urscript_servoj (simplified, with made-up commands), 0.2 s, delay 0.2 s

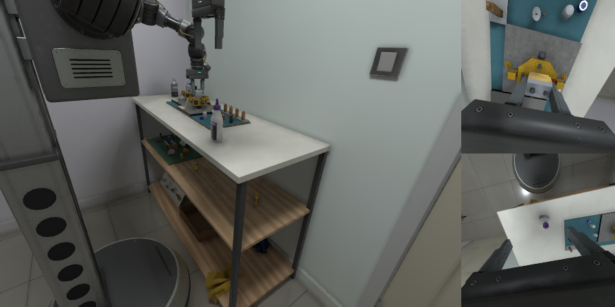R joints 153 7 -126 122 -34 41 -154, 380 -74 1161, 0 0 -100, 0 100 0, 110. L joints 107 36 -127 84 -65 16 -137, 584 368 929, 0 0 -100, -100 6 0, 41. Torso joints 736. Camera -13 -721 1146, 55 71 -43, 80 -60 4
right: servoj([2.6787, 0.1158, -2.2019, 2.1313, -0.5932, 0.7169, -2.6899])
right: rq_move(0)
left: servoj([1.8695, 0.6368, -2.2131, 1.4632, -1.1350, 0.2800, -2.3930])
left: rq_move(159)
set_torso([0.736])

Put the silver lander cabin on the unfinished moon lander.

right: servoj([2.6777, 0.1150, -2.2027, 2.1293, -0.5934, 0.7178, -2.6913])
left: servoj([1.8606, 0.6306, -2.2159, 1.4483, -1.1336, 0.2878, -2.4001])
left: rq_move(125)
